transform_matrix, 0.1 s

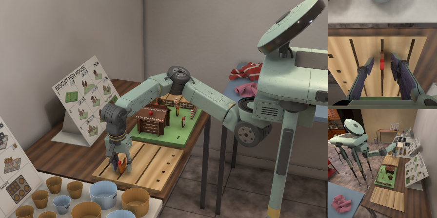R 676 221 45, 0 -18 -98, 100 -1 0, 45. Base. Camera 116 1370 926, 29 -85 -45, -95 -33 1
matrix: 0.011 1.000 -0.002 0.676 0.984 -0.011 -0.178 0.221 -0.178 0.000 -0.984 0.045; gripper: 0.045
base: 0.000 0.000 0.000

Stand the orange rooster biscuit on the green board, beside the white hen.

matrix: 0.011 1.000 -0.002 0.675 0.984 -0.011 -0.176 0.221 -0.176 0.000 -0.984 0.045; gripper: 0.008
